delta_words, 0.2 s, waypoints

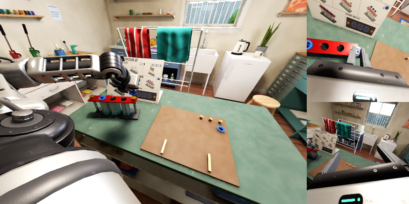R 354 6 74, -1 7 100, 91 -40 4, 110. L -105 265 449, 11 77 63, 98 0 -18, 14. Base. Head 41 38. Camera 464, 0 61 79, 100 0 0

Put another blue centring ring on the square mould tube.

R right 0 tipaway 0 L left 50 up 10 ccw 4 close 13 B500500500 E495500
